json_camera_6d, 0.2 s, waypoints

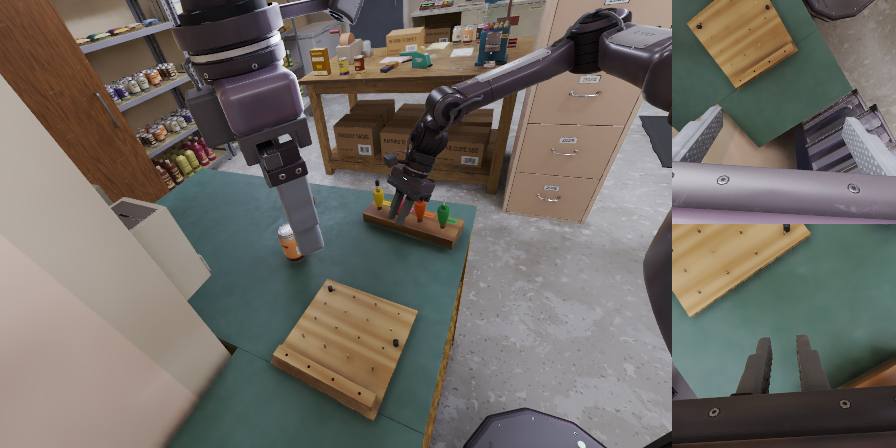R 156 -17 787, -28 86 42, -49 -51 71, 22. L -46 -21 292, 17 75 64, 39 55 -74, 110. Base. Camera 677, -17 -75 -64
{"right": {"position": [0.156, -0.017, 0.787], "rotation": [-0.823, 0.005, -0.568, -0.492, -0.505, 0.709], "gripper": 0.022}, "left": {"position": [-0.046, -0.021, 0.292], "rotation": [0.906, -0.374, 0.197, 0.388, 0.548, -0.741], "gripper": 0.110}, "base": [0.000, 0.000, 0.000]}

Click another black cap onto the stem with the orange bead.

{"right": {"position": [0.149, 0.027, 0.761], "rotation": [-0.822, 0.003, -0.570, -0.493, -0.505, 0.708], "gripper": 0.022}, "left": {"position": [-0.046, -0.021, 0.292], "rotation": [0.906, -0.374, 0.198, 0.388, 0.547, -0.742], "gripper": 0.110}, "base": [0.000, 0.000, 0.000]}
